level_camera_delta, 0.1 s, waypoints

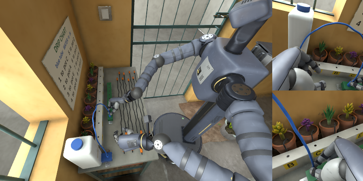R -127 690 405, -35 76 -54, -84 -1 54, 0, tips 17 37 124, 17 53 126, 7 44 64, -10 41 58, -22 40 52. L -43 580 241, -35 65 67, 89 0 46, 9, tips 15 -30 124, 16 -64 125, 6 -44 74, -10 -41 66, -22 -39 59. Base. Camera 751, 4 75 66, 100 -6 0

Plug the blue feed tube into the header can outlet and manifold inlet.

R501497498501500498501t502530486i506469483m500501499r500501499l501499501 L499501499500500500501t500500500i500500500m499500500r500500499l501500500 B500500500
